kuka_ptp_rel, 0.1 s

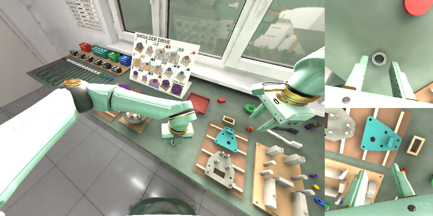R joints 142 76 -122 129 -115 106 -72, 409 -333 172, -1 0 -100, 100 0 -1, 40. L joints 95 3 -100 103 -134 100 74, 398 -53 31, 1 0 -100, 6 -100 0, 37. Torso joints 190. Base. Head 0 51. Camera 212 0 495, 63 0 -78, 0 -100 0

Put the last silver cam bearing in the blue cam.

L: PTP_REL {A1 0.50, A2 -0.09, A3 -0.79, A4 0.02, A5 0.79, A6 -1.13, A7 -4.34}
